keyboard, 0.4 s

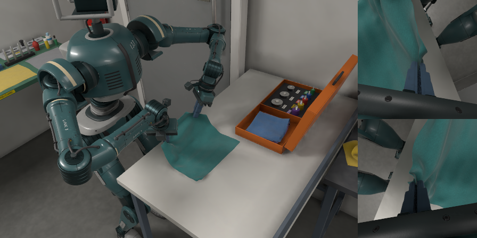R -120 779 869, 4 92 38, 100 -1 -9, 3. L 0 778 1008, -37 92 -10, -24 1 97, 3. Base. Camera 879, -6 62 78, 100 9 0

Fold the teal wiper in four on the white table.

R> a27 f24 w24 k5 q5 z3 L> a28 f23 w21 i2 e5 l5 z3
